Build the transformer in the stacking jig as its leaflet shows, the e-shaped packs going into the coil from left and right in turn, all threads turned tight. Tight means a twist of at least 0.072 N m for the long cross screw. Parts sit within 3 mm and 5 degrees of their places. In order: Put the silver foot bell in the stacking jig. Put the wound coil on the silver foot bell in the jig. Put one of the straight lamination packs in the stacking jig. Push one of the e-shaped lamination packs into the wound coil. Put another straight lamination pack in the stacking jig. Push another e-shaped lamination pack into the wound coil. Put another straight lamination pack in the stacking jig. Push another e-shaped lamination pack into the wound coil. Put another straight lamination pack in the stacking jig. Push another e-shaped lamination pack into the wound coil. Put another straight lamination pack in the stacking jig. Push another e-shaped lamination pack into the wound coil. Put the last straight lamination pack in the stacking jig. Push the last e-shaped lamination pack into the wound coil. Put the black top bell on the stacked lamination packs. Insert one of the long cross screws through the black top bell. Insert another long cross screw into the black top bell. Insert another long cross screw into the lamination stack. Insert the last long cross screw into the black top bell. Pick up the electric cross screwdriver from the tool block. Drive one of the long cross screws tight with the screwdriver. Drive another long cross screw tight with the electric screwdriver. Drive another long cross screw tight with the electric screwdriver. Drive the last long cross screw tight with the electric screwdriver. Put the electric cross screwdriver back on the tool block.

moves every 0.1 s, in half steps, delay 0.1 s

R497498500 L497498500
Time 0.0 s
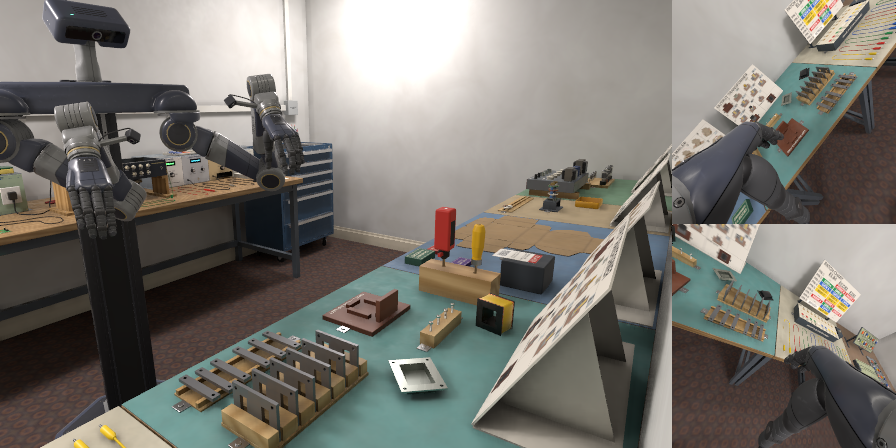C514 R382559465500600500554500416096t515488623i521606624m504606625r487607622l472604602e356561540 L461541539500600500446500584096t515512623i521394624m504394625r487393622l472396602e447553603

hold
R498494496497500498500
R503486487494500495500e501504486
R506478479492500494500e501506473
R509470472489500491500e501508463
R511462466486500489500e500510457
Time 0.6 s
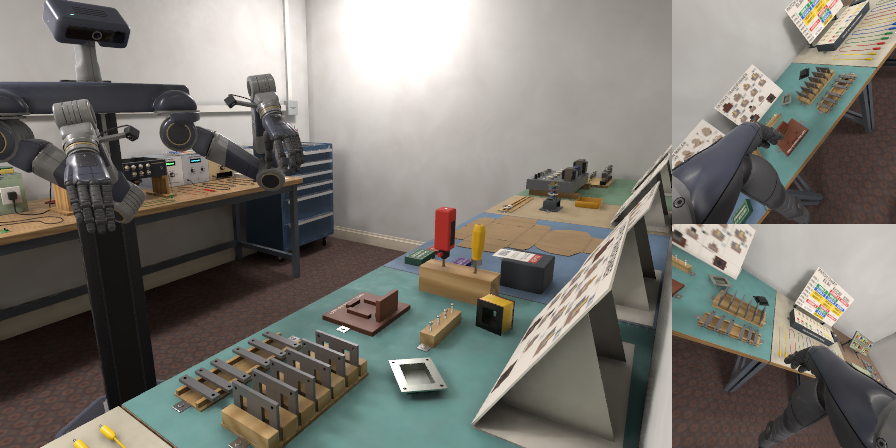C514 R384554460504600494554493416096t515488623i521606624m504606625r487607622l472604602e356562534 L461541538500600500446500584096t515512623i521394624m504394625r487393622l472396602e447553603

R512456461483498486500e498512450
R512450459480498487500e493514441
R513448457477496487500e489516433
R515450458476494489500e482518428
R515454461476494492500e476518423
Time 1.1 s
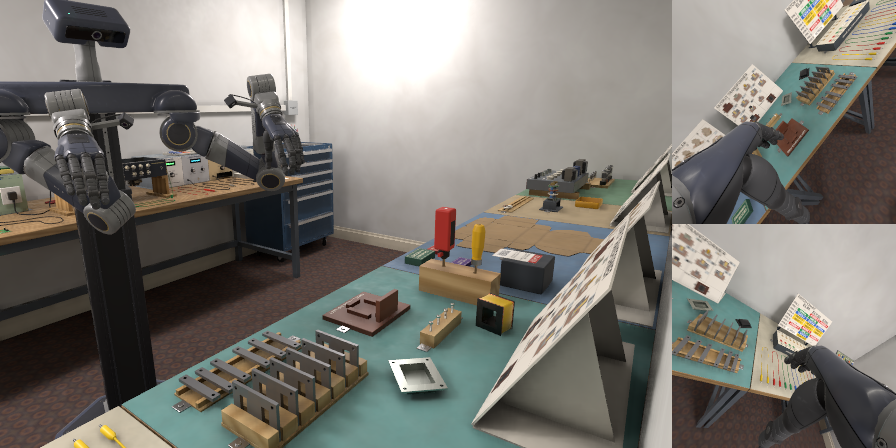C514 R389541448515596475554471421096t515488623i521606624m504606625r487607622l472604602e354566518 L461541538500600500446500584096t515512623i521394624m504394625r487393622l472396602e447553603

R515460464478492493500e470518421
R516470467481490495500e463518421
R516484472483488499500e453518423
R514500475486486502500e444520426
R512518479489486504500e437520431
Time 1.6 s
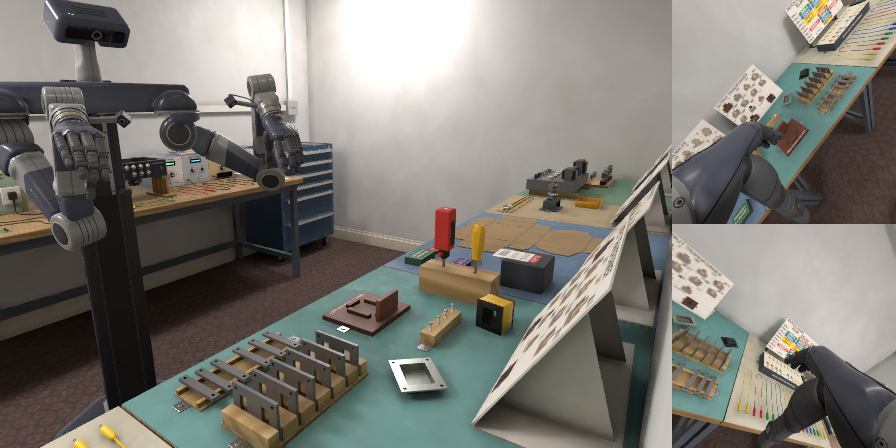C514 R394535440520590461560458432096t515488623i521606624m504606625r487607622l472604602e346569500 L461541538500600500446500584096t515512623i521394624m504394625r487393622l472396602e447553603

R509534482494486508500e433518436
R504550485500486510500e430516443
R499564489506486512500e427514451
R491578493510488513500e425514460
R485584496513490513500e425512467
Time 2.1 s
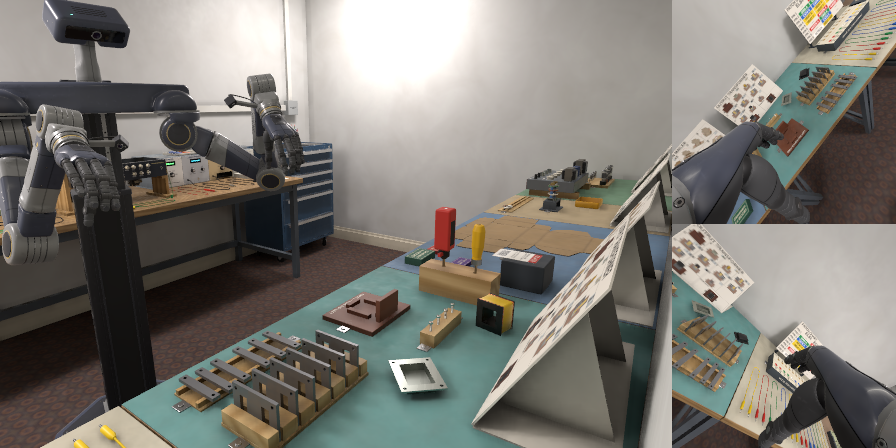C514 R396548435516591463572463441096t515488623i521606624m504606625r487607622l472604602e328574484 L461541538500600500446500584096t515512623i521394624m504394625r487393622l472396602e447553603

R478590498517492514500e427510474
R473590502521494512500e432508480
R471590508523496510500e437508487
R469584511523496510500e443508491
R467576513521498509500e450506496
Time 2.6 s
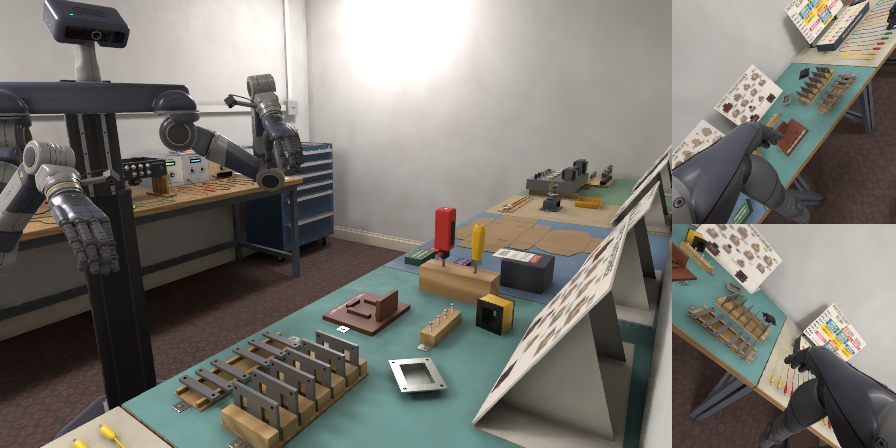C514 R389573437507598480579483441096t515488623i521606624m504606625r487607622l472604602e309577477 L461541538500600500446500584096t515512623i521394624m504394625r487393622l472396602e447553603

R469568514519500508500e456504498
R473556515518500506500e464502500
R477546513516500505500e472502501
R481534511512500504500e479500501
R487522507509500502500e486500499
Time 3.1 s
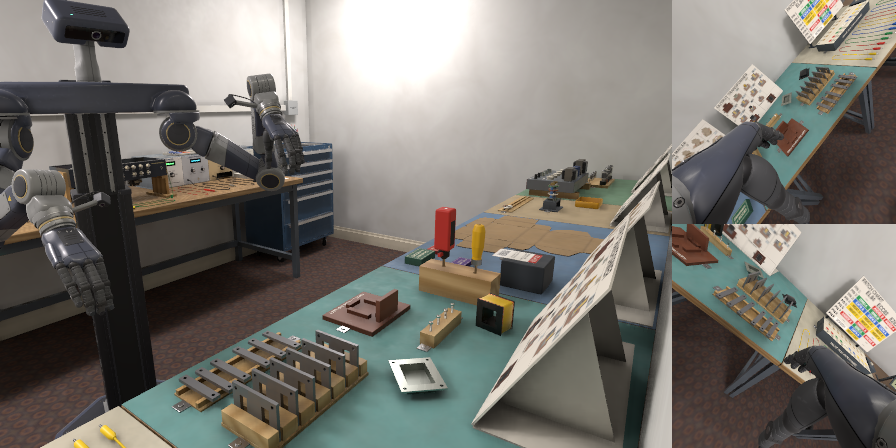C514 R382590441500600497579498439096t515488623i521606624m504606625r487607622l472604602e297578477 L461541538500600500446500584096t515512623i521394624m504394625r487393622l472396602e447553603

R492510504
hold
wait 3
R496498502
R496496502
hold
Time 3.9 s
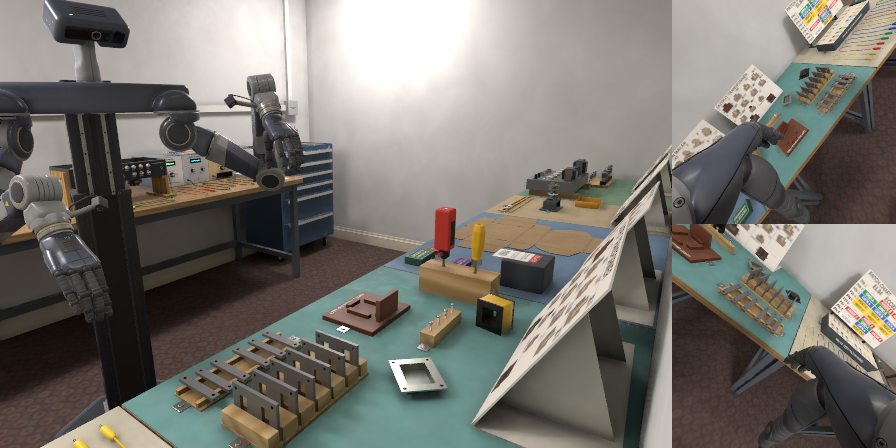C514 R381592442500600500580500439096t515488623i521606624m504606625r487607622l472604602e295579478 L461541538500600500446500584096t515512623i521394624m504394625r487393622l472396602e447553603

R497498500
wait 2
R497496500 L496496502
R497484500e501484498 L496484502e500486500
R497468500e501466498 L497468500e498470499
R496460502e500456500 L497458500e498460499
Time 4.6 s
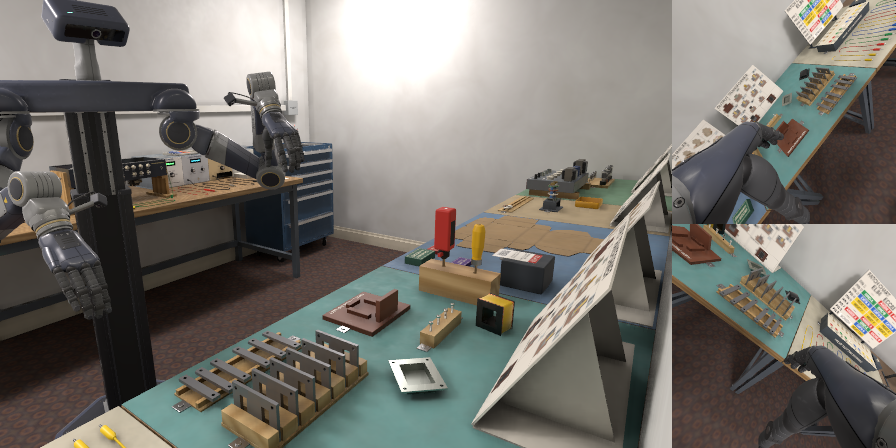C514 R381589441500600500580500439096t515488623i521606624m504606625r487607622l472604602e295577477 L461538538500600500446500584096t515512623i521394624m504394625r487393622l472396602e447552603

R496464502e500462500 L496462502e498464499
R497474500e503474500 L496474502e500476500
hold
R499498502
hold
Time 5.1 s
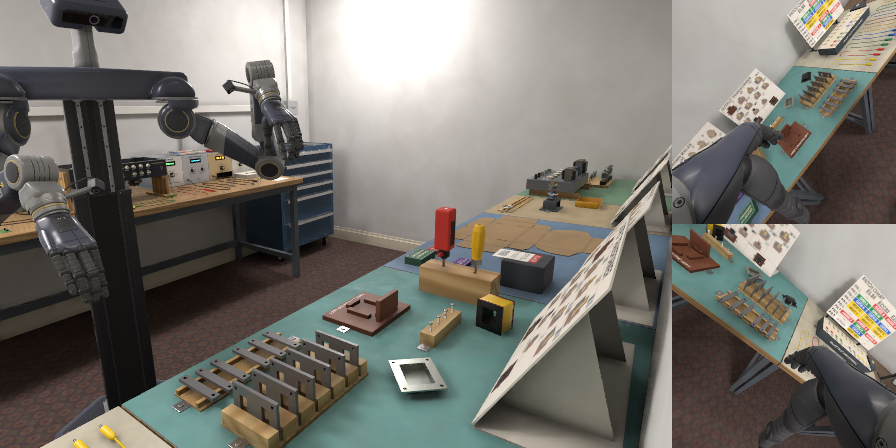C514 R381582442500600500580500439096t515488623i521606624m504606625r487607622l472604602e295569478 L461532539500600500446500584096t515512623i521394624m504394625r487393622l472396602e447544604

hold
hold
B501500501
B505500503
B512500506
B520501509
